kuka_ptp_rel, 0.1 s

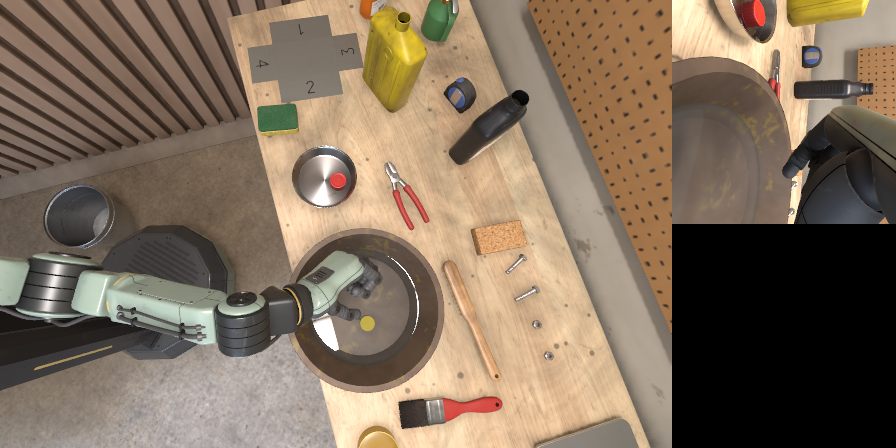R joints 70 35 77 25 -63 -90, 407 -703 116, 0 -71 -71, 100 4 -3, 43, tips 20 13 148, 19 98 150, 8 53 89, -13 49 80. Torso joints 701. Camera 391 -636 768, 16 7 -98, 49 -87 2

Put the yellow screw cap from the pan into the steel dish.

PTP_REL {A1 1.17, A2 0.67, A3 -1.73, A4 0.32, A5 0.99, A6 -0.90}
GRIP(43.2)
